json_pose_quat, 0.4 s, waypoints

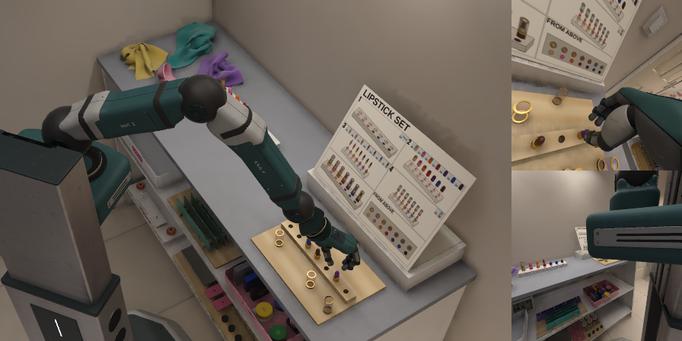R 195 -624 90, 0 1 -100, 18 -98 0, 20, tips 15 29 124, 24 64 126, 6 64 125. Base. Camera -798 -753 1401, 66 24 -71, 35 -94 1
{"arm": {"position": [0.195, -0.624, 0.090], "rotation": [0.003, -0.996, -0.093, -0.001], "gripper": 0.020, "thumb": [0.015, 0.029, 0.124], "index": [0.024, 0.064, 0.126], "middle": [0.006, 0.064, 0.125]}, "base": [0.000, 0.000, 0.000]}

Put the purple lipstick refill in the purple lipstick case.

{"arm": {"position": [0.189, -0.628, 0.083], "rotation": [0.002, -0.996, -0.092, 0.001], "thumb": [0.015, 0.030, 0.124], "middle": [0.007, 0.064, 0.125]}}
